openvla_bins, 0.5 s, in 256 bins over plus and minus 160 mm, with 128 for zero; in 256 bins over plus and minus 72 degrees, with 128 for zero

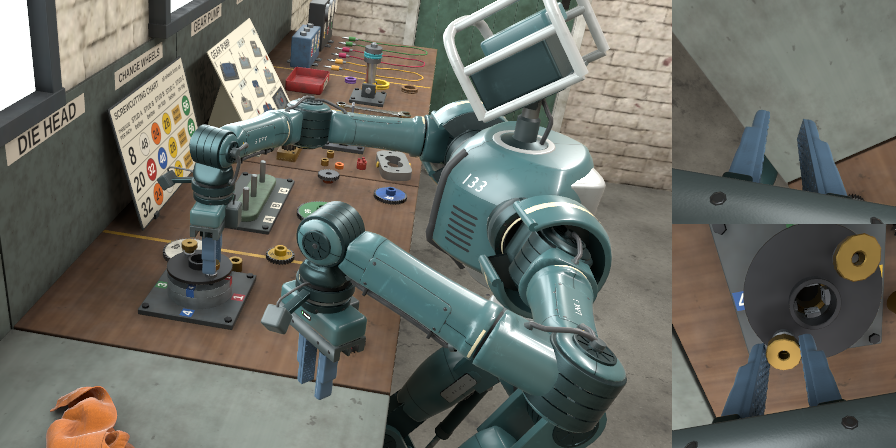R -210 64 1266, -9 88 46, 11 -45 89, 26. L -26 195 933, -10 89 45, -62 -41 67, 25. Base. Camera 760, 9 -88 -47

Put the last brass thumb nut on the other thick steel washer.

128 128 128 118 217 173 0 128 128 128 128 128 128 59 128 128 128
